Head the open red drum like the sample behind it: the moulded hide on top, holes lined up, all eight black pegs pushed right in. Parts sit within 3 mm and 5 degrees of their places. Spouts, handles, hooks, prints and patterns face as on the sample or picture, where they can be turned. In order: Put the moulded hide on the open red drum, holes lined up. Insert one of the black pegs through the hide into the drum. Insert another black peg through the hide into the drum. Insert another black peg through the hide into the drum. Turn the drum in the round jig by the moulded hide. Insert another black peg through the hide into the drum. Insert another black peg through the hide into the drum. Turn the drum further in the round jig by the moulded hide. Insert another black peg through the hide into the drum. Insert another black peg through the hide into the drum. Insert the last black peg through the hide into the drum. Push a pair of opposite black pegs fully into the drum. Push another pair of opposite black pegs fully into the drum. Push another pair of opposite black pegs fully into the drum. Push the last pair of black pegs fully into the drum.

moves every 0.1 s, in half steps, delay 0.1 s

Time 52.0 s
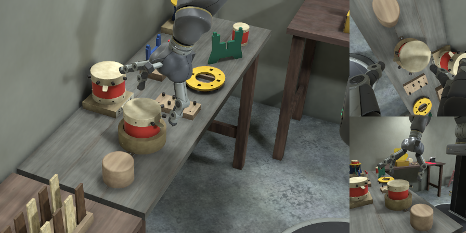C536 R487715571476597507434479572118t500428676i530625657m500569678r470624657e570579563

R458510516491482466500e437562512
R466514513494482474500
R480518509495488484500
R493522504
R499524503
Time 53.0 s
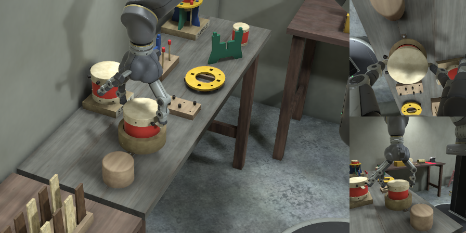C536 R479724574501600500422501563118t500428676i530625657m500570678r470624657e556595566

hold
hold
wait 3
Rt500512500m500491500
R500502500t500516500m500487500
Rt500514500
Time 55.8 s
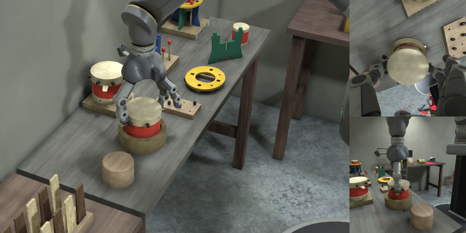C536 R480724574501600500580500560097t500438676i530596676m500559678r470596676e552593548

R501500497500500500500t500499500i500501500m500501500r500501500
Rt500498500m500502500
Rt500497500m500503500
Rt500496500m500503500
Rt500491500i500513492m500510500r500513492
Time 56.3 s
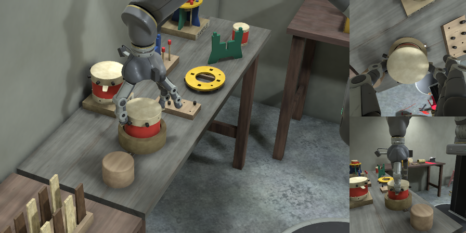C536 R480725573501600500580500560104t500435676i530597675m500562678r470597676e552593548

Rt500493500i500517490m500508500r500517490
Ri500516490r500522486
R500496500i500514490r500517488
R500488500i500512491r500511491
R500478500r500506495
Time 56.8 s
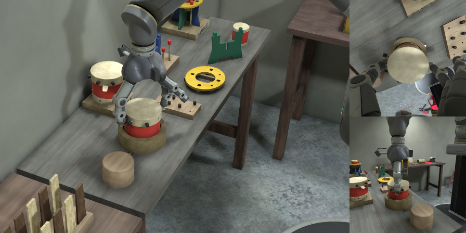C536 R480723573501600500580500560119t500428676i530618662m500570678r470621660e552593548

R504472500500498500500t500499499i500507495m500496500r500504497
R517470501499492505500t500508500m500488500
R535476505498482513500t500512500
R559486509498470520500m500488500
R576500515498460524500t500508500m500488500
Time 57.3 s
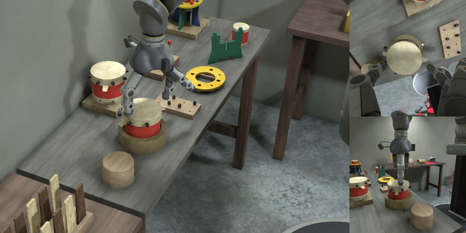C536 R487717575492600498571507570099t500436676i530624658m500559678r470625657e562582551

R582510521498458524500t500505500m500488500
R581516527498460524500t500505499m500488495e568470564
R571524534501464518500t500507499m500488489
R563530544504468511500t500509500m500487483
R545538552505476501500t500510500m500489487
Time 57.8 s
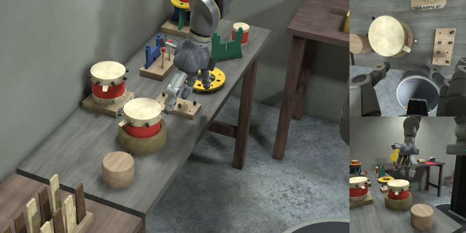C536 R507722583474596492538517591071t500444676i530623658m500539668r470625657e579575569

R528544560505486492500t500512493m500489492
R508550565507496484500t500512489m500490497
R495552570509502476500t500512485m500489499
R485548565510508473500t500512487m500489500
R477540555510512473500t500509491m500495500
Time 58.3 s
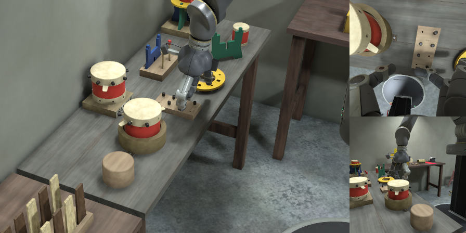C536 R509736601490599498536506593037t500463662i530623658m500523660r470625657e566587572

R480528540507510480500t500507496m500495500
R485516523504506486500t500505499m500498500
R494506510t500505501
R497502502503502498500t500505501
Rt500507501
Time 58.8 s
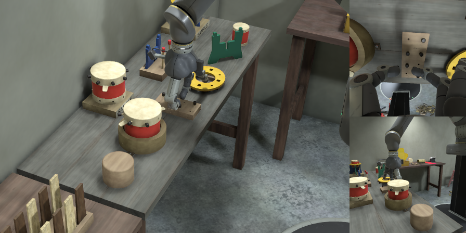C536 R506740608501600501541498591024t500471658i530623658m500519660r470625657e557596569

Rt500506500
Rt500505500
Rt500500499m500499499
Rt500502499i500499500m500495498r500498501
Rt500500499i500501499m500499500r500499500
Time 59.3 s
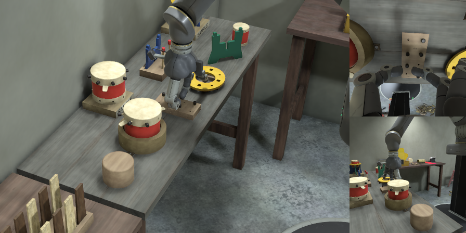C536 R506740607501600502542498591018t500477658i530623659m500518660r470624657e557596569

Rt500503499i500500499m500496498r500499501
Rt500502500i500503497m500502501r500502499
Ri500505496
R500502500i500505496
R500504500
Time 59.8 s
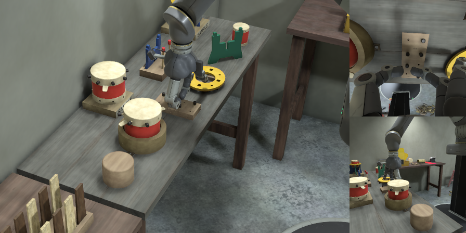C536 R506740607501600502542498591015t500479658i530623659m500517660r470624658e556596569

R500510500i500502498m500501500
R502518499r500502498
R502522499
R500520500t500502500m500498500r500501498
R500514500t500505500m500495500
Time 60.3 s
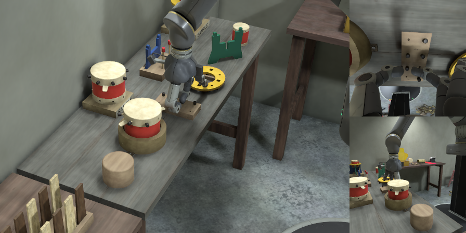C536 R506745607501600502541498591016t500479658i530623659m500518660r470623659e555598570

R500510500
R500506500t500504500m500495500
Rt500504500m500495500
Rt500499500i500502498m500499499
Rt500502498i500499500m500495496r500503497
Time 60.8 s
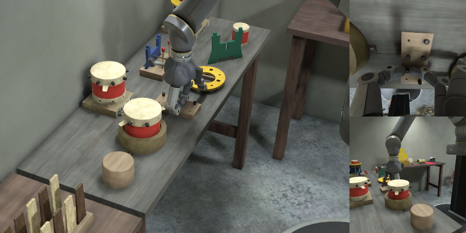C536 R506746607501600502542498591006t500483658i530622659m500513661r470619662e554599570

Rt500504497i500496503m500490494r500499501
Rt500506497i500493506m500489494r500495504
Rt500506497i500493505m500489495r500494505
Rt500507497i500495504r500493505
Ri500496503m500489495
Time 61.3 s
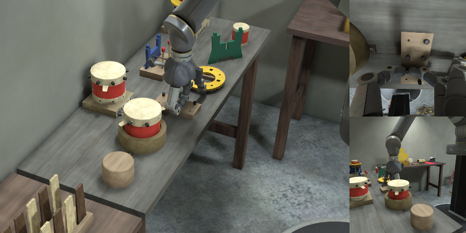C536 R506746607501600502542498591004t500484657i530612668m500511659r470613667e554599570

R500498500t500511494i500495503m500483490r500496502
R500494500t500511494i500497502m500482489
R500486500t500512494m500481489r500501499
R500480500i500497502
R501476497i500497502
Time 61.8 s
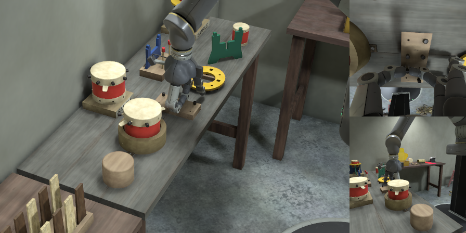C536 R506744607501600502542498591003t500485656i530608670m500511659r470603673e555598570

R502474496501500502500
R507472484505500509500
R513470467510502517500
R516466449515504526500
R517462439519504533500
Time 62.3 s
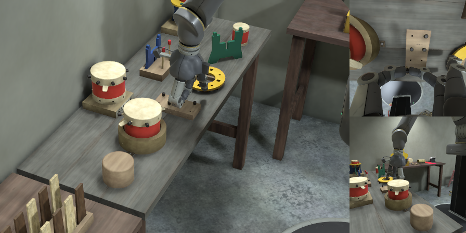C536 R508736601488599509543497590003t500485657i530605672m500512659r470603673e562586563

R518464436523504535500
R514468438524504537500
R508474442522504538500
R505476446522504538500e503488447
R501482451524504537500e479504433
